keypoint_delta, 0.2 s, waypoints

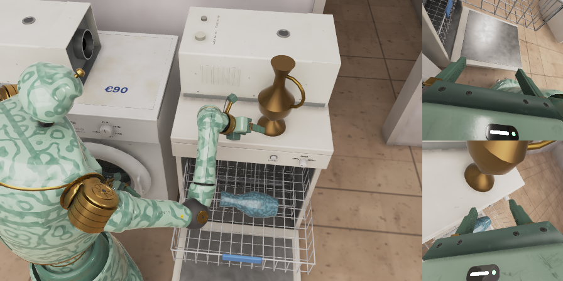R 145 1002 879, 69 64 34, 72 -57 -40, 70. L -315 1397 810, 74 61 -28, -22 -17 -96, 110. Camera 1420, 0 77 64, 100 -1 0

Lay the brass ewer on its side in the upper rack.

R507467513503488515499506490 L500500500
